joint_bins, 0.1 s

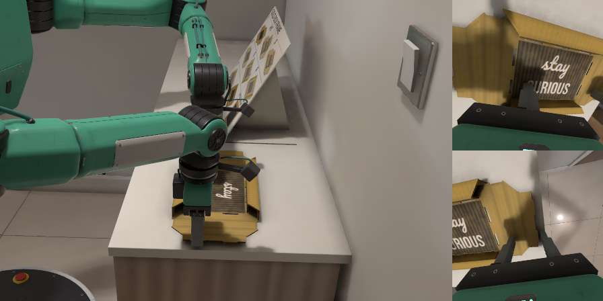R joints 87 16 -101 84 -89 75 -133, 609 0 820, -3 5 -100, 35 -93 -6, 55. L joints 80 52 -96 112 81 -68 81, 537 205 815, 7 -19 -98, 33 -92 21, 0. Torso joints 571. Base. Camera 906 -693 1389, -30 83 -47, 93 35 3

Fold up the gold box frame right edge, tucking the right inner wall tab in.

127 128 128 128 128 128 128 127 128 128 128 128 128 128 128 1 128 128 128 128
